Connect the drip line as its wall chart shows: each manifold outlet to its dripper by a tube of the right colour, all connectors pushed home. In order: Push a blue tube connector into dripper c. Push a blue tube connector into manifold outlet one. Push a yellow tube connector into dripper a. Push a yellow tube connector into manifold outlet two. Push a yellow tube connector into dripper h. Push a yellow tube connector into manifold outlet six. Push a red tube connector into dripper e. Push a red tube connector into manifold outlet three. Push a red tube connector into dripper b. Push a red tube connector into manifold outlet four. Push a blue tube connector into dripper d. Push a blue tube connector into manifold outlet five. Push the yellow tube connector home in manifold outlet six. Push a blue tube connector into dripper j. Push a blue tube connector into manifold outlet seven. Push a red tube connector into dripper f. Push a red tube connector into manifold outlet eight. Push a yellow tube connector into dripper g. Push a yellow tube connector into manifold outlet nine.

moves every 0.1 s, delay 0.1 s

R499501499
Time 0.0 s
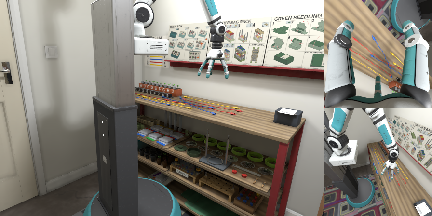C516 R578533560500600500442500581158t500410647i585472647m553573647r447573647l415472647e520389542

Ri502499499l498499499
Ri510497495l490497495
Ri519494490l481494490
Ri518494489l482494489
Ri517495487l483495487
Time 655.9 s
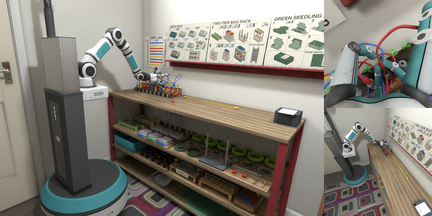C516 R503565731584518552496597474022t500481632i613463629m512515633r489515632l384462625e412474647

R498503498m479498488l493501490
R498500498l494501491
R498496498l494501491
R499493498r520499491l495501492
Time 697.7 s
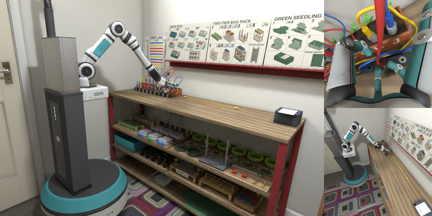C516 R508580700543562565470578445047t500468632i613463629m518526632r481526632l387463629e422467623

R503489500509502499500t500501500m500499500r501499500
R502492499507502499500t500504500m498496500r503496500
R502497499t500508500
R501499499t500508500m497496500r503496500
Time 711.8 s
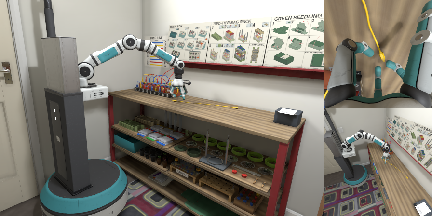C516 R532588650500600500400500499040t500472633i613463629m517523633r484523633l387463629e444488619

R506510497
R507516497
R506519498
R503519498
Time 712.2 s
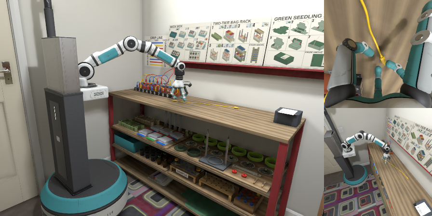C516 R534593649500600500400500499040t500472633i613463629m517523633r484523633l387463629e446492619

R501515498
R500509499
R500505499
hold
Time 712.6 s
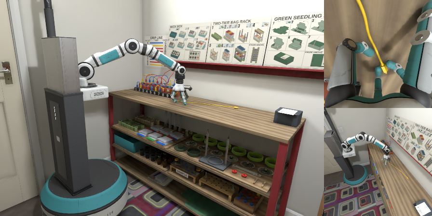C516 R535598649500600500400500499040t500472633i613463629m517523633r484523633l387463629e447494619

hold
Rt500502500m499499500r501498500
Rt500505500m497496500r503496500
Rt500505500r503496500
R500502499t500504500m497496500r503496500
Rt500504500m500501500r503496500
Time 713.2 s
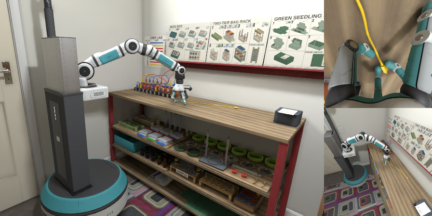C516 R535598649500600500400500499033t500476633i613463629m515520633r485520633l387463629e447494619

Rt500504500r503496500
Rt500502498m497497498r502498498
Rt500506495i497501503m493492495r505494495l504501504
Rt500510492i494502505m490489492r508491492l506502505
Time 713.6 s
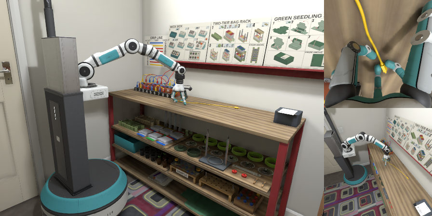C516 R535598649500600500400500499027t500481631i613463629m515518632r487516632l388463629e447494619

Rt500510494i493502506m491490493l506502505
Rt500506497i494502505m492493495r507495495l506502505
Rt500502501i494502505m492496497r507498498l506502505
Rt500491508i503499497m498503503r500505505l495499496
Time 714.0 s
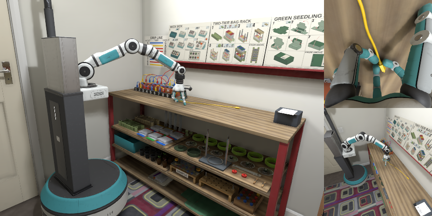C516 R535598649500600500400500499013t500490626i608465633m514512630r488509628l393465634e447494619

R500501499t500489509i503499497r499507506l496499496
Rt500489507i504499496m497503502r500507505l496499496
Rt500493504i504499496m496503501r501507504l496499496
Rt500496502i502499498m496503501r502506502l497499498
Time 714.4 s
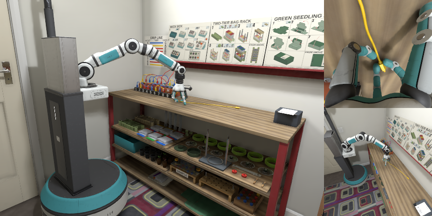C516 R535597649500600500400500499023t500480634i611464630m514514633r486513633l389464631e447494619

Rm495503500r503506501
Rt500499501r504505501
Rm495502499r505504500
Rt500501500r506504500
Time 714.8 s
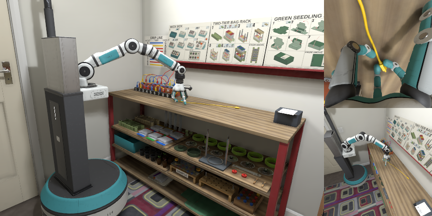C516 R535597649500600500400500499026t500478635i613463629m513516634r486516634l388464630e447494619

Rt500501499m494501499r506503499
Rt500501499r506503499
Rt500501499m494500499r507502499
Rt500502499m493500499r507502499
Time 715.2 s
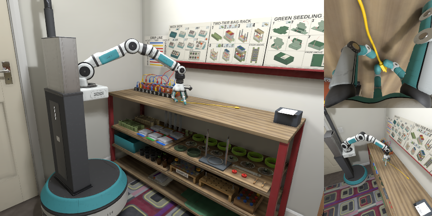C516 R535597649500600500400500499026t500479634i613463629m513516633r487517634l388464630e447494619

Rr508501498
Rt500502498m493499498
Rt500502498m492499498
Rt500503498r509501497
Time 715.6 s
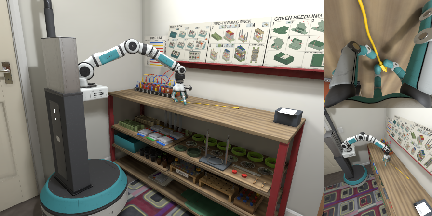C516 R535597649500600500400500499025t500480633i613463629m513516634r487517634l388464630e447494619

Rm492499497r509500497
Rm491498497
Rr510500497
hold
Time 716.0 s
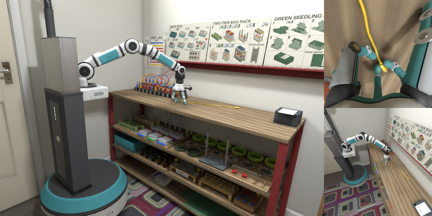C516 R535597649500600500400500499024t500482632i613463629m513516633r487516633l388464630e447494619

Rm490498497r510500497
Rr511500497
R499502498500500502500m490498496
R498502498500500505500r511499497
R496501497500500508500m489498496r511499496
R492499495499500510500m489497495r512499495
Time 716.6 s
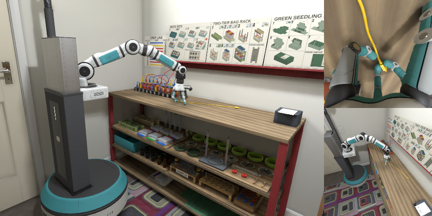C516 R534597649493600500400493499023t500482632i613463629m513516634r488516634l388464630e449497619

R487497493499500510500t500501500
R484494492500500510500
R482490491500500508500m488497494
R481489491500500506500m488496493r512499495
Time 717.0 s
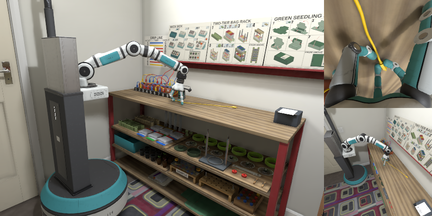C516 R526594646480598500402480499023t500482633i613463629m513516634r488515633l388464630e449497618

R480488491500500504500
R480487490500500503500r512499494
R480486490500500503500m487496492
R481486490500500503500
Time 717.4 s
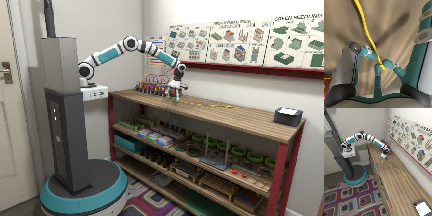C516 R517589643475597500403475499023t500482633i613463629m513516634r488515633l388464630e444488616

R482487491500500503500
R483489492500500503500t500500499m486495491
R488492494r513499494
R492495496500500502500
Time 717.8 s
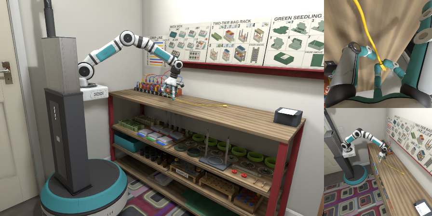C516 R510584640472596500404472499023t500482632i613463629m513516634r488515633l388464630e441482614

R496498497m486495491
hold
Rm485495490
Rt500501500r513500493
R499500500
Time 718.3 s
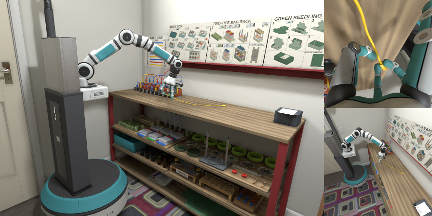C516 R509583639471596500404471499023t500481632i613463629m513516633r488515633l388464630e440480614

R493498501499499499500m485495490r514500494
R485495503497498499500r514500494
R472491507495496498500m484495490
R461489510493494496500r515500494
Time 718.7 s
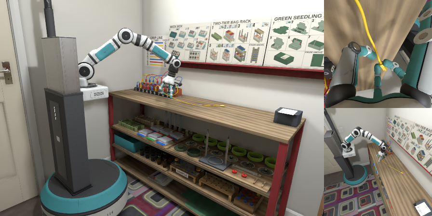C516 R504581641472596496404472498023t500481632i613463629m512516633r488515632l388464630e434475615

R454487512492493494500m484495489
R452486513491491493500
R451486513491490491500
R451487514493488489500m483494489r516500494
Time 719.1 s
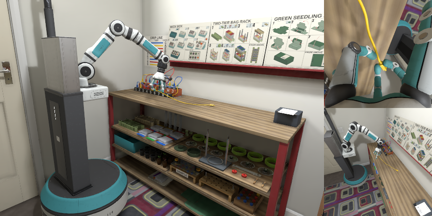C516 R484575647483597481403480489023t500481633i613463629m512516633r488515632l388464630e415461618

R451486514495486487500
R451486514496485486500t500500501
R451486515499484485500
R452486516501483484500m482494488
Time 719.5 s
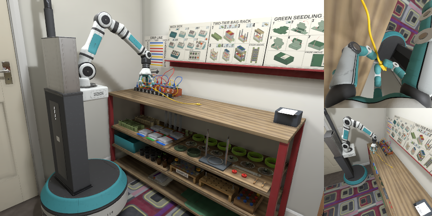C516 R464569654508596472405499469023t500481633i613463629m512516633r488515633l388464630e392451614

R455486516504482483500t500501499r517500493
R458486517507481483500
R463485519509481484500
R471485522511482485500
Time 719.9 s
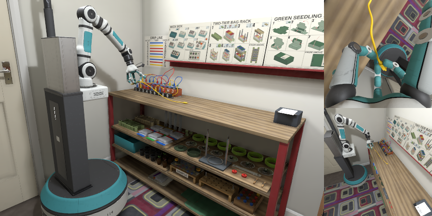C516 R445562663540590485420526445022t500482633i613463629m512516633r488515633l388464630e374447599

R486485526513485485500
R501486529515488486500m481494487
R518489531514493488500r518500493
R532491530513497490500t500500499m481493487
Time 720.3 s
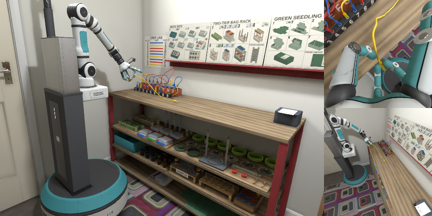C516 R442555676560579511442553438022t500482633i613463629m512516633r488515633l388464630e370447593

R540494529511499491500
R544496526509500492500m480493487
R546498524508501492500
R547499524508501492500
